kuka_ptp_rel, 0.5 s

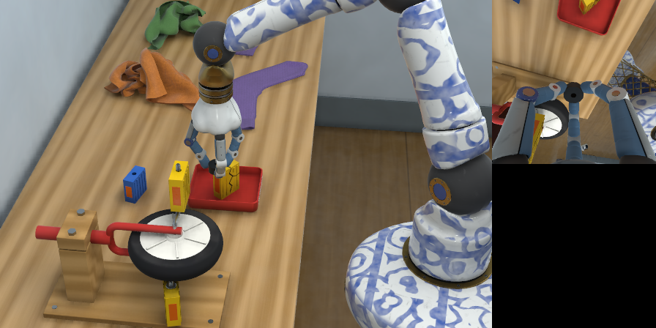R joints 40 23 45 103 -20 61 -164, 497 -40 202, 1 -1 -100, -100 7 -1, 26, tips 0 -21 146, 17 10 146, -18 11 146. Torso joints 460. Base. Camera 117 1136 1091, 22 -78 -58, -96 -27 0

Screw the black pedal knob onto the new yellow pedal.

PTP_REL {A1 -4.66, A2 -1.60, A3 4.74, A4 -15.17, A5 1.88, A6 16.91, A7 -6.79}
GRIP(11.3)
SET_middle({middle_x 0.3, middle_y -1.0, middle_z -0.1})
